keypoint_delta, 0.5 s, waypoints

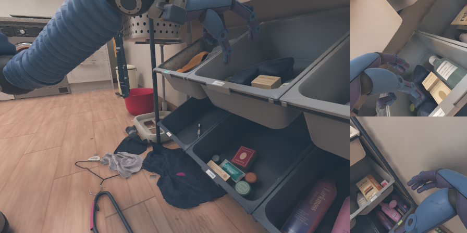R 16 -27 -71, 43 37 82, 86 10 -50, 116, tips 15 -27 139, 23 111 142, 6 111 142, -11 111 137. L 121 12 382, 51 79 35, -77 60 -24, 67, tips 15 -33 144, 24 -114 141, 6 -115 142, -9 -23 72. Camera 537, -1 38 93, 100 2 0

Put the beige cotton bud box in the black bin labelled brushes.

R500500500500501500500501500 L575511537483511468486519502t500500500i500500501m500500500r500500500
